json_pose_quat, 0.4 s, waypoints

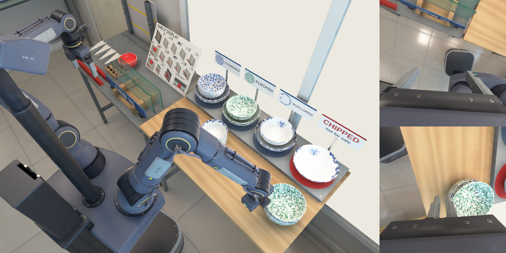R 287 -554 138, 18 -5 -98, 93 -32 19, 13. L 329 307 383, 0 0 -100, 0 -100 0, 110. Base. Camera -150 -604 1084, 50 38 -78, 56 -83 -5
{"right": {"position": [0.287, -0.554, 0.138], "rotation": [0.074, 0.812, 0.576, 0.060], "gripper": 0.013}, "left": {"position": [0.329, 0.307, 0.383], "rotation": [0.001, 1.000, 0.000, -0.001], "gripper": 0.110}, "base": [0.000, 0.000, 0.000]}

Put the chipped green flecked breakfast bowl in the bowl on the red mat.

{"right": {"position": [0.266, -0.578, 0.137], "rotation": [0.078, 0.814, 0.573, 0.059]}, "left": {"rotation": [0.000, 1.000, 0.000, -0.001]}, "base": [0.000, 0.000, 0.001]}
